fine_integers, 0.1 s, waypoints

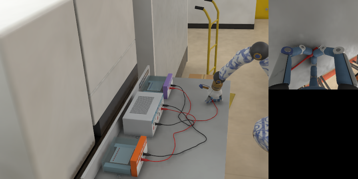R 489 -194 3, 19 -42 -89, -61 -76 23, 7, tips 0 -12 132, 7 4 126, -11 9 132. Base. Camera 363 1725 1109, 28 -84 -47, -96 -28 -7
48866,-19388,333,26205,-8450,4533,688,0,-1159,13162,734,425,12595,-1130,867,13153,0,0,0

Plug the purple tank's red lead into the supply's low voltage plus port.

48842,-19417,1760,26202,-8444,4533,0,0,-470,12591,842,442,12992,-233,-143,12282,3,2,1
